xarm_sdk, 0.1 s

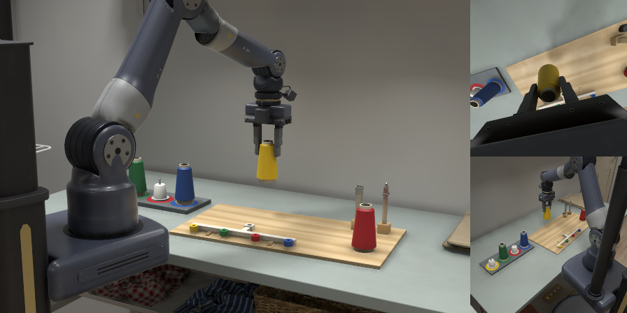R 567 -23 183, 0 -1 -100, 22 -98 1, 43. Camera -758 -1106 544, 73 65 -21, 67 -74 0
arm.set_servo_cartesian([567.3, -23.4, 183.4, 179.6, 0.1, 12.8])
arm.set_gripper_position(335)

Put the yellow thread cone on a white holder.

arm.set_servo_cartesian([553.9, 24.0, 200.9, 179.8, 0.3, 12.8])
arm.set_gripper_position(290)
